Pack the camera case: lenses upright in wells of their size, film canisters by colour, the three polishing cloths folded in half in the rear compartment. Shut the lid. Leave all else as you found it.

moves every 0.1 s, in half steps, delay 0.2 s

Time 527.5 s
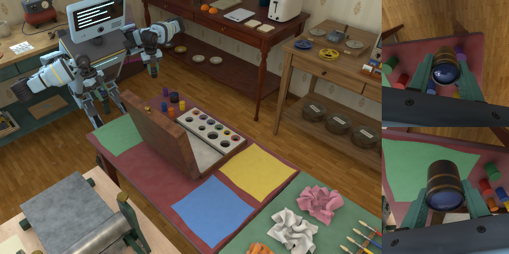C543 R371743580531594487540500592048e285710556 L431744636500600500593500537035e463704704

B497535474
B497537473
B497537473
B498538473
B498539472
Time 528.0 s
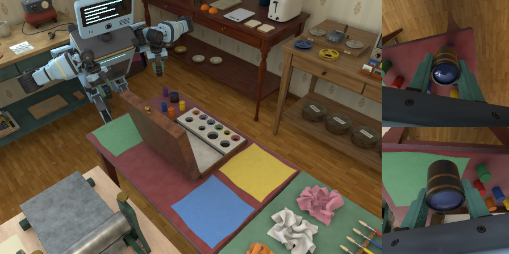C543 R374743590530594484549500587048e285710573 L438744639500600500596500527035e477704704

B497540471
B497540471
B497540471
B497540471
B497540471
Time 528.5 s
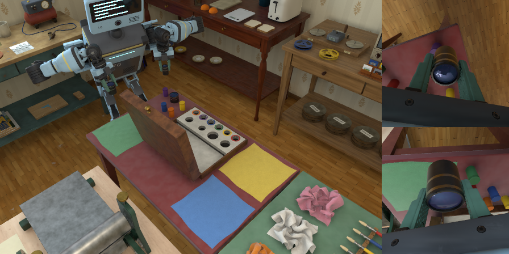C543 R377743599528594481557500582048e288710593 L446744642500600500598500518035e492704703

B498541471
B498540471
B497540471
B497539471
B497539472
